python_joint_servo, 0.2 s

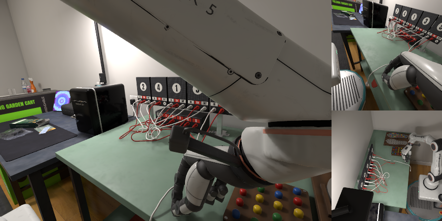R joints 58 14 112 -117 -96 106, 347 -251 803, -23 26 -94, 78 62 -2, 0, tips 32 74 170, 30 91 179, 8 62 105, -14 57 94, -30 55 84. Torso joints 328. Base. Camera 131 -386 1097, 77 58 -28, 59 -81 -6
arm.servo_j([1.008, 0.238, 1.953, -2.047, -1.674, 1.849])
arm.gripper.move(0.000)
arm.move_thumb(0.032, 0.074, 0.170)
arm.move_index(0.030, 0.091, 0.179)
arm.move_middle(0.008, 0.062, 0.105)
arm.move_ring(-0.014, 0.057, 0.094)
arm.move_little(-0.030, 0.055, 0.084)
torso.move(0.328)
base.move(0.000, 0.000, 0.000)

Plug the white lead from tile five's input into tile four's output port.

arm.servo_j([0.975, 0.272, 1.936, -2.069, -1.722, 1.819])
arm.move_thumb(0.031, 0.075, 0.170)
arm.move_index(0.030, 0.089, 0.178)
arm.move_ring(-0.014, 0.058, 0.094)
